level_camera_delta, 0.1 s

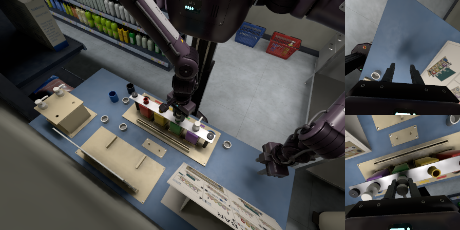R 54 578 362, 0 100 0, -73 0 69, 32. L 383 622 161, 0 100 0, -14 0 -99, 41. Base. Camera 719, 4 84 54, 100 -4 0

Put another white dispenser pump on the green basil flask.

R500501500500533500469 L500500500 B500500500
